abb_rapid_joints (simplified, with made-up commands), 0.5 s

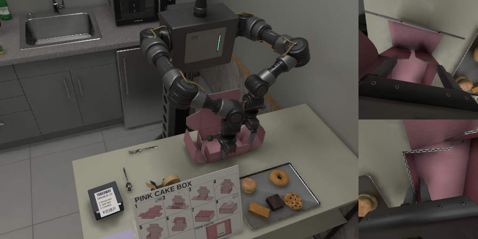R joints 90 4 -112 78 -68 5 76, 544 -65 46, -2 0 -100, -100 3 2, 11. L joints 101 8 -117 101 -63 2 89, 497 78 97, 6 0 -100, 100 -6 6, 104. Torso joints 794. Base. Camera 1263 -663 1194, -63 31 -71, 39 92 5
T_ROB_R: MoveAbsJ [89.7,4.4,-112.5,78.0,-68.1,5.3,76.2], v10, fine, tool0;
T_ROB_R: g_MoveTo 11.4;
T_ROB_L: MoveAbsJ [100.5,8.0,-117.5,101.0,-62.6,2.3,88.6], v10, fine, tool0;
T_ROB_L: g_MoveTo 103.5;
Set_torso [794.2];
Set_base [0.0,0.0,0.0];

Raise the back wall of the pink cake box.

T_ROB_R: MoveAbsJ [98.5,5.8,-112.2,84.4,-69.2,11.1,80.3], v150, fine, tool0;
T_ROB_R: g_MoveTo 39.9;
T_ROB_L: MoveAbsJ [99.5,7.7,-117.8,98.1,-62.4,4.8,86.3], v30, fine, tool0;
T_ROB_L: g_MoveTo 103.6;
